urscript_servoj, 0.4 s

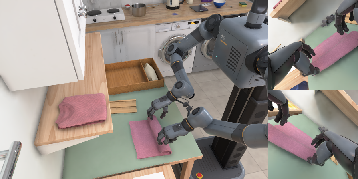R joints 37 34 -82 111 -9 -80 95, 475 20 888, 20 3 -98, 98 2 20, 45, tips 16 16 123, 26 77 125, 6 78 125, -13 41 67. L joints 56 75 -109 126 -14 -57 120, 466 181 887, 19 -3 -98, -98 -1 -19, 45, tips 16 -16 123, 26 -78 125, 6 -78 125, -13 -41 67. Torso joints 738. Base. Camera 686 715 1699, -10 -76 -64, -98 17 -5
servoj([0.6393, 0.5942, -1.4277, 1.9456, -0.1614, -1.3890, 1.6535]) # right
rq_move(135) # right
set_thumb([0.016, 0.016, 0.123]) # right
set_index([0.026, 0.077, 0.125]) # right
set_middle([0.006, 0.078, 0.125]) # right
set_ring([-0.013, 0.041, 0.067]) # right
servoj([0.9771, 1.3053, -1.9045, 2.2029, -0.2460, -0.9984, 2.1023]) # left
rq_move(135) # left
set_thumb([0.016, -0.016, 0.123]) # left
set_index([0.026, -0.078, 0.125]) # left
set_middle([0.006, -0.078, 0.125]) # left
set_ring([-0.013, -0.041, 0.067]) # left
set_torso([0.738])
set_base([0.000, 0.000, 0.0000])

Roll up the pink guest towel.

servoj([0.6011, 0.6015, -1.5066, 1.8903, -0.4150, -1.3408, 1.7639]) # right
rq_move(157) # right
set_thumb([0.017, 0.023, 0.123]) # right
set_index([0.026, 0.073, 0.125]) # right
set_middle([0.006, 0.074, 0.125]) # right
set_ring([-0.013, 0.041, 0.065]) # right
servoj([0.8859, 1.2503, -1.9301, 2.1421, -0.5087, -1.1340, 2.2482]) # left
rq_move(154) # left
set_thumb([0.017, -0.023, 0.123]) # left
set_index([0.026, -0.075, 0.125]) # left
set_middle([0.006, -0.075, 0.125]) # left
set_ring([-0.013, -0.041, 0.066]) # left
set_torso([0.737])
